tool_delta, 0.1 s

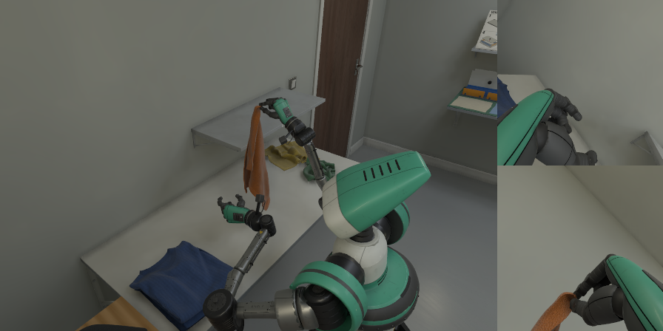R 45 554 1342, -72 15 68, -11 -99 10, 0, tips 16 40 124, 17 53 126, 6 45 63, -10 43 56, -22 42 51. L -92 833 1099, -21 10 97, 98 -1 21, 32, tips 15 -14 124, 15 -79 125, 6 -43 74, -10 -40 66, -21 -39 59. Base. Camera 1170, -1 53 85, 100 2 0

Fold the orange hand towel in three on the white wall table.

R502500500t503525489i505471486m500500500r500500500l500500500 L499498499500500500501t499500500i500500500m500500500r500500501l500500501 B500500500
